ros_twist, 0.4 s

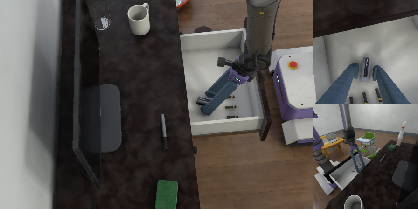R 663 202 488, 31 -13 -94, -38 -92 0, 48. Camera 828 1018 2018, 3 -47 -88, -100 7 -7

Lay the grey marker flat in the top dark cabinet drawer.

twist: {linear: {x: -0.002, y: -0.001, z: 0.088}, angular: {x: 0.05, y: 0.00, z: -0.09}}
gripper: {position: 0.048}
